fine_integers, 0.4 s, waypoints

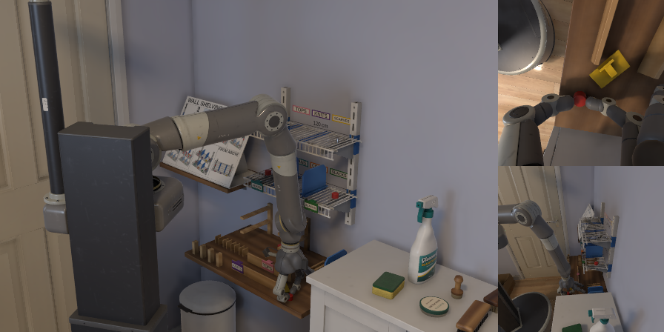R 421 -355 13, 0 -1 -100, 94 -35 0, 18, tips 0 -24 158, 30 125 157, 0 18 161, -30 124 157. Base. Camera -1366 -697 1131, 91 25 -34, 26 -97 0
42076,-35475,1321,25763,17839,-59,1804,0,-2350,15842,3034,12466,15708,0,1784,16096,-3034,12439,15712,0,0,0

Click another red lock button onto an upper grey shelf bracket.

42070,-35481,2169,25765,17840,-58,118,0,-1999,15573,3034,11929,16142,0,1311,15808,-3034,11630,16401,2,-1,-1
